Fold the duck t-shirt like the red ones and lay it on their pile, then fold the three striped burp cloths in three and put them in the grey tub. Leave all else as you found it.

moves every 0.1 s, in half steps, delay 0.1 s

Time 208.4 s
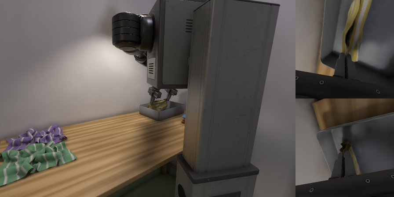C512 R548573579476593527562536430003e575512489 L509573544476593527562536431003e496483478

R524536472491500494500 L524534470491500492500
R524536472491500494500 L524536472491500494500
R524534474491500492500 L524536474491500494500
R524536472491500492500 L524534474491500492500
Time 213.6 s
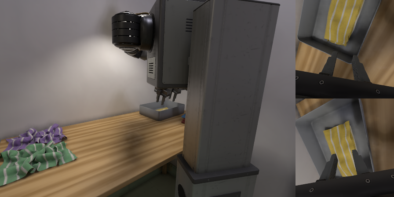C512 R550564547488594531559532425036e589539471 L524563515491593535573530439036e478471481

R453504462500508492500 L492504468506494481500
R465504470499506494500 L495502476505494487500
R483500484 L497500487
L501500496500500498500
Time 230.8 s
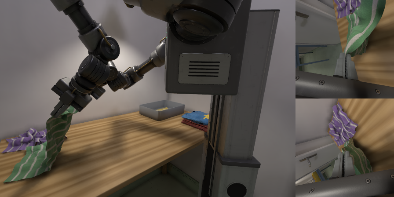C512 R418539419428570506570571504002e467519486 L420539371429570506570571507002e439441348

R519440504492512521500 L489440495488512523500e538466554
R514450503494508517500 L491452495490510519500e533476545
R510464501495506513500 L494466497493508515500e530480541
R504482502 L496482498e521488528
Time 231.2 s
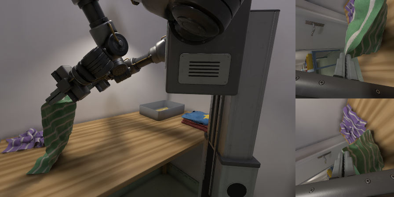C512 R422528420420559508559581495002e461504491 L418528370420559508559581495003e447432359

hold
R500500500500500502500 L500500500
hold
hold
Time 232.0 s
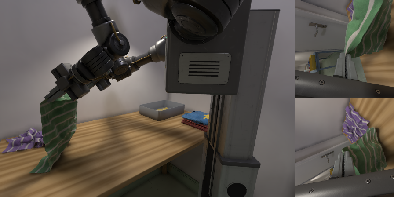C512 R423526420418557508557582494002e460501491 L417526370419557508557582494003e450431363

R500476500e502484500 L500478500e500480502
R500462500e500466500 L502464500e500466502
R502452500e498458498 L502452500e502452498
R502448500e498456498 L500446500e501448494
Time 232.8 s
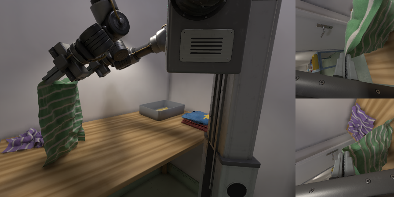C512 R423510420418557508557582494002e460488491 L417510370419558508557582494003e450416361

R500462500e500460500 L500462500e500464504
R500460500e500460500 L500460500e500462502
R500460500e500460500 L500458500e500460502
R500462500e500460500 L500460500e500462502
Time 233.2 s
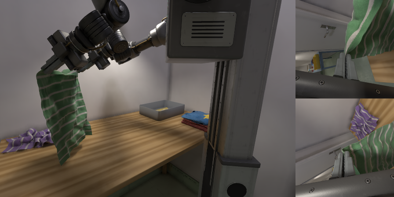C512 R422501421418557508557582494002e460479491 L417501370419557508557582494003e450407362

R500470500e502462500 L500470500e499472508
R500482500e502474502 L500484500e497486510
R500494500e502488498
hold
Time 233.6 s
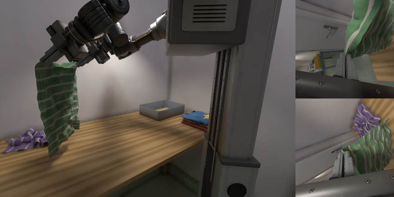C512 R423496420418557508557582494002e461472491 L417496370419557508557582494003e450401363

hold
hold
hold
hold
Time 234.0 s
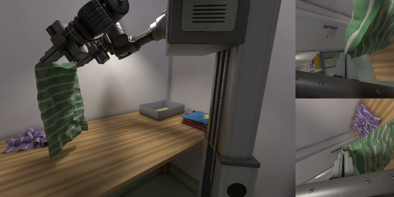C512 R422496420418557508557582494002e460472491 L417496370419558508557582494003e450401363

hold
hold
hold
hold
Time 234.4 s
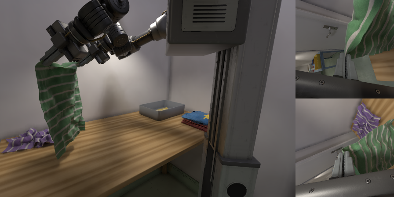C512 R422496421418557508557582494002e460472491 L417496370419558508557582494003e450401363

hold
hold
hold
hold
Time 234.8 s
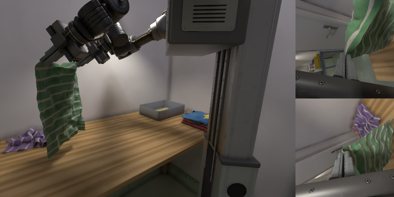C512 R422496420418557508557582494002e460472491 L417496370419558508557582494003e450401363

hold
hold
hold
hold
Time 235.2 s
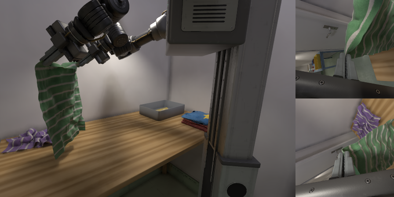C512 R422496420418557508557582494002e460472491 L417496370419558508557582494003e450401363

hold
hold
hold
hold
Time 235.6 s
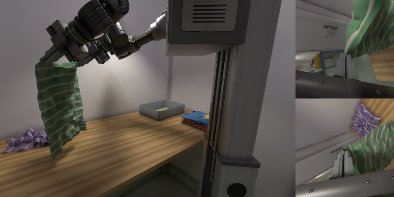C512 R422496420418557508557582494002e460472491 L417496370419558508557582494003e450401363

hold
hold
hold
hold
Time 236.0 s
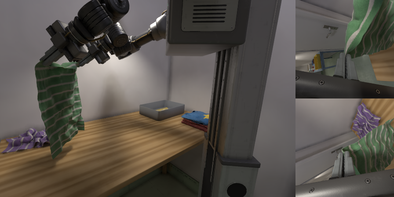C512 R422496420418557508557582494002e460472491 L417496370419558508557582494003e450401363

hold
hold
hold
hold
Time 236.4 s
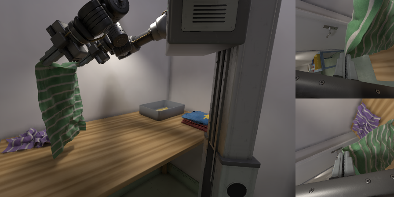C512 R422496420418557508557582494002e460472491 L417496370419558508557582494003e450401363

hold
hold
B500500498
B500500490
B500500477
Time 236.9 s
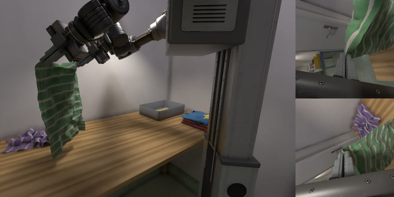C512 R423496421418557509557582494002e461472491 L417496370419558509557582494003e450401363

B500500464
R503500506 B500500453
L501498506 B500500445
B500500437
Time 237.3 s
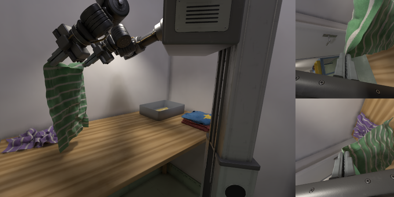C512 R426496430419557515556582490002e472472499 L417496380420558515557582490003e448401372

R502498501 B500500431
R502498499500502500500 L502500499 B500500426
B500500424
B500500423
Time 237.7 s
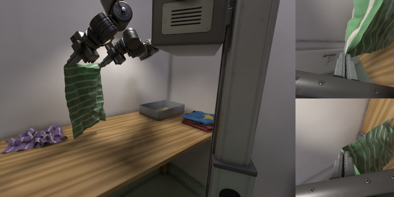C512 R440496457425557533553582477002e497472513 L420496410425558532553582478003e448401393

R501500502 B500500425
L500500500500502500500 B500500427
B500500432
B500500440
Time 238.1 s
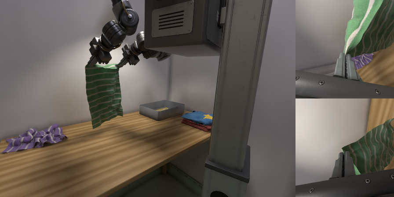C512 R461496480435557549546582466002e529472521 L430496440435558549546582466003e454401416

B500500448
B500500458
L499498496 B500500469
R497498497 B500500480
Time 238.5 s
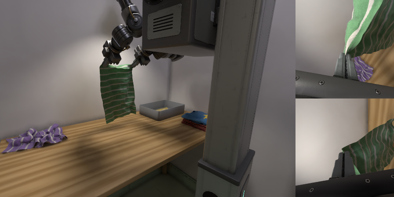C512 R478496493443557559540582459002e552472522 L441496458443558559540582459003e460401431

hold
R496500496 L497500497
hold
hold
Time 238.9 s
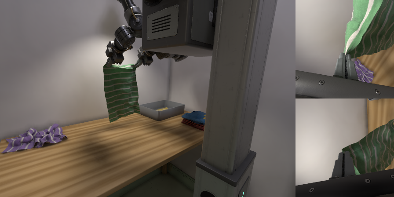C512 R481496495446557561538582457002e556472522 L444496461446557561538582457003e462401434

hold
hold
hold
hold
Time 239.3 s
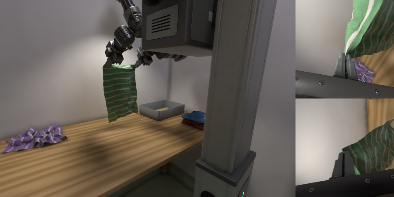C512 R481496495446557561538582457002e556472522 L443496461446558561539582457003e462401434

hold
hold
hold
hold
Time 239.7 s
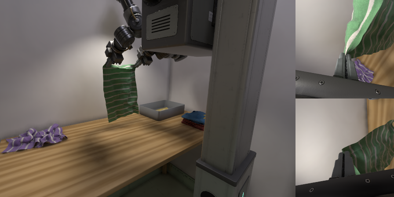C512 R481496495446557561538582457002e556472522 L443496461446558561539582457003e462401434

hold
hold
hold
R492500512 L489500509
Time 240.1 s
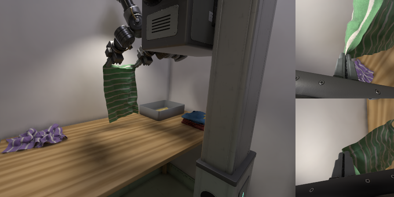C512 R481496495445557561538582457002e556472522 L443496461446558561539582457003e462401434

R482500526 L477502522
R471504541 L465506536
R463508550 L456508543
R460512553 L451510545
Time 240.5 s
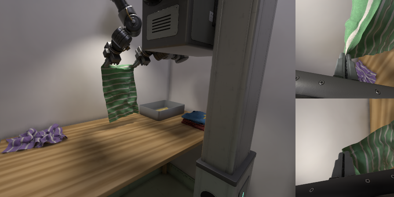C512 R477497502446558561538582457002e558474522 L438497467445557561538582457003e453401430

R459514549499500501500 L456514546e423526466
R457522548497500500500 L458522546499500499500e413548462
R460532545497500497500 L460534545497500497500e410568459
R473546530496500496500 L472546528494502495500e427574467
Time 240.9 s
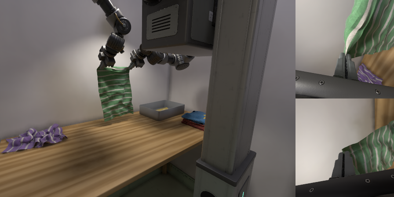C512 R468501513446559560539581456002e559486516 L428501477445559560539581457003e435407423

R488554511494500495500 L489554509493502493500e449566476
R507560493491500492500 L508558491491502492500e468562487
R522562479490500491500 L522560479490500491500e474566490
R532556467490500491500 L531556469488500489500
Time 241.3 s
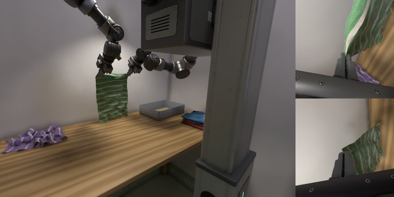C512 R466513514449565556543576451002e559501505 L426513478449565557543576452003e423422417

R535550461490500491500 L536550463490500491500
R536544457490500491500 L538546458490500491500
R540544455490500491500 L540544455490500491500
R539540457493500493500 L540540455493500493500e520520523
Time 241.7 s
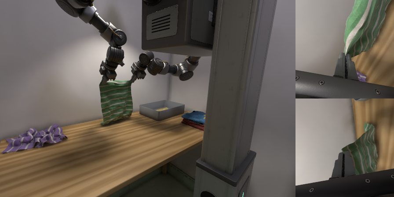C512 R474524506454572552548569446002e563504504 L434524470454573551549569446003e422431418

R539540457494500495500 L538540458494500497500e531518531
R539538460496500496500 L538540458494500497500e533522527
R538540458496500496500 L538540458496500496500
R536540457496500496500 L538540458496500496500e534528528
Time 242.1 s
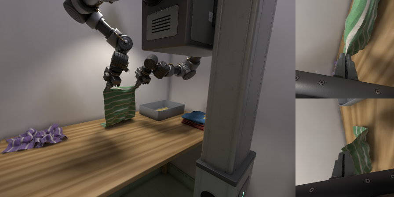C512 R482533497457576549550565443002e567502507 L442532461457576548551565443003e427436423

R536540457496500496500 L538540458496500496500e550518537
R539540457496500496500e506492508 L538538458496500496500e551524536
R539540460494500495500e506490503 L538540458494498497500e541536526
R536538457493500496500e507496495 L538540458494500495500e535542518
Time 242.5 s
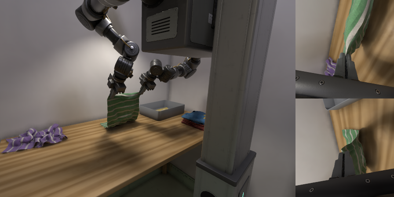C512 R490541488459578547552562442002e569500510 L450541452459579546552562441003e436442430

R536544454493500493500e507512493 L536544457494500495500e529546513
R536542457493500493500e508514491 L535542459493500493500
R536544457491500492500e509516487 L536544460493500493500
R538544458491500492500e509516487 L538544458493500493500
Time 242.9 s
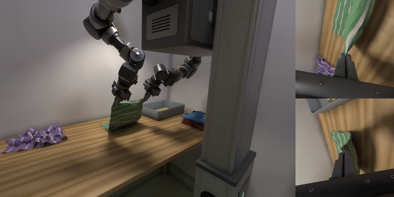C512 R498550479462582542555557438002e570500509 L458550443462582542555557439003e442451433

R536542460493500493500 L538544458493500493500
R536544460493500493500 L538544458491500492500
R536544460491498492500 L536544460491500492500
R536546460490500491500 L535546459491500492500
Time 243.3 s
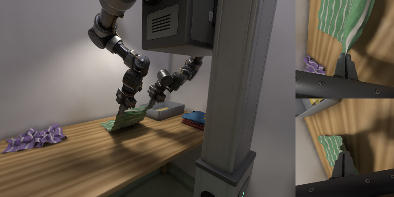C512 R506560470466586537558550435002e572504506 L466560434467587537558550436003e447462433

R536546460490500491500 L535546461491500492500
R536546460491500492500 L535546461490500491500
R533544463491500492500 L535544461490500491500
R527536470493500493500 L528536469491500492500
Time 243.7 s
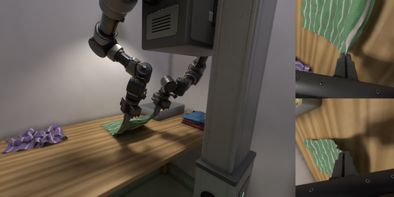C512 R513570462472591531561542432002e578511499 L474570426472591531561542432003e448472430

R520528478494500495500 L519526476494500495500
R511514488 L511514488
hold
L500500500
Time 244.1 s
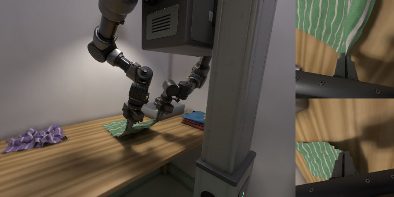C512 R517575458475593528562537431002e583516493 L477575422475593528562538431003e448478427

hold
hold
hold
hold
Re511504497
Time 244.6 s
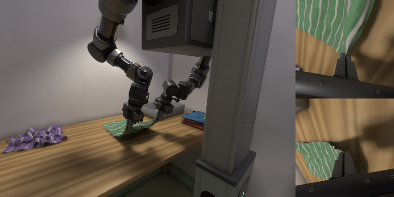C512 R517575458475593528562537431002e583515494 L477575422475593528562538431003e448478427

Re521506492
Re525508490
R499498499e528510484 L500500500
R490498505496500499500 L493498507497500497500
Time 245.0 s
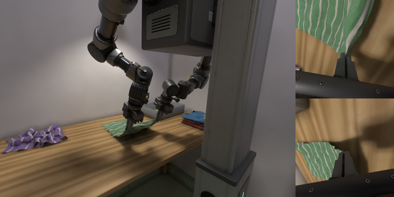C512 R517575458475593528562537431002e586516492 L477575422475593528562538431003e448478427

R484498515493500496500 L483496519493500493500e439484469
R474500525490500491500 L473496530488500489500e409486445
R467500537489500488500 L464498537487500488500e406490434
R464502543488500486500 L458500546486500485500e420496430
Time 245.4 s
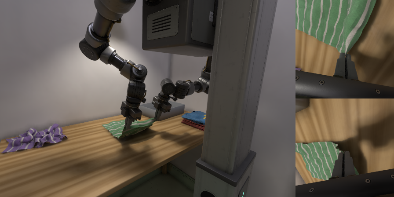C512 R514574461478595523563532429002e595524478 L474574426478595523563532429003e437475421

R460504547487500488500 L459500549486500485500e436494442
R460506550485500487500 L457502550486500485500e458488462
R461508549485500487500 L460504550485500487500
R461516549485500487500 L461514549485500487500
